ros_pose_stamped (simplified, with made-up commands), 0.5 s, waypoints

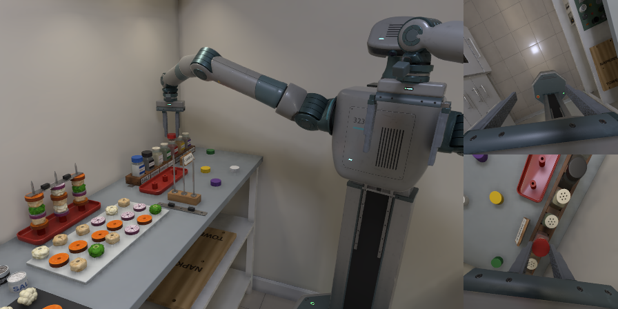R 112 -932 137, 0 0 -100, 54 -84 0, 43. L 349 94 329, 0 0 -100, 0 -100 0, 128. Base. Camera 1161 208 563, -76 -56 -32, -60 80 2
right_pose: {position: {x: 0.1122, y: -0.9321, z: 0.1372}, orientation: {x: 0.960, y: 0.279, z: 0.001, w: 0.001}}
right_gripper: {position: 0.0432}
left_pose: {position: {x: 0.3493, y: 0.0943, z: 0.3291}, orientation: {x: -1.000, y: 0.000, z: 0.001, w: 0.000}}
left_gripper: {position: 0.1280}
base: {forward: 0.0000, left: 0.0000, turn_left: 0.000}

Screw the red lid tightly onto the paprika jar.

right_pose: {position: {x: 0.1145, y: -0.9311, z: 0.1273}, orientation: {x: 0.960, y: 0.278, z: 0.000, w: 0.000}}
right_gripper: {position: 0.0364}
left_pose: {position: {x: 0.3492, y: 0.0942, z: 0.3292}, orientation: {x: -1.000, y: 0.000, z: 0.001, w: 0.000}}
base: {forward: -0.0001, left: 0.0000, turn_left: 0.000}
